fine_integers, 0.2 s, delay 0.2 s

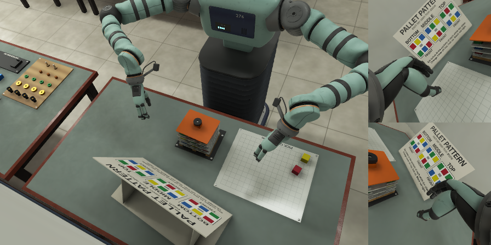R 556 -166 175, -6 14 -99, 94 35 -1, 45, tips 13 10 105, 18 68 105, 3 68 105. L 558 280 175, -6 -14 -99, -94 35 1, 38, tips 13 -14 104, 18 -65 106, 4 -65 105. Base. Camera 1018 314 1008, -46 -32 -83, -44 89 -11
55632,-16641,17491,-17227,-24713,-1177,4494,1272,1031,10469,1801,6785,10518,350,6786,10540,55808,28019,17549,17219,-24705,1219,3767,1290,-1426,10437,1787,-6455,10555,384,-6450,10532,0,0,0

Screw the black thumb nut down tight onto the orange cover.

55714,-16751,17438,-17206,-24708,-1152,4552,1325,952,10479,1791,6838,10488,352,6804,10543,55814,28038,17538,17219,-24706,1215,3804,1301,-1423,10438,1785,-6459,10552,386,-6455,10529,-1,3,0
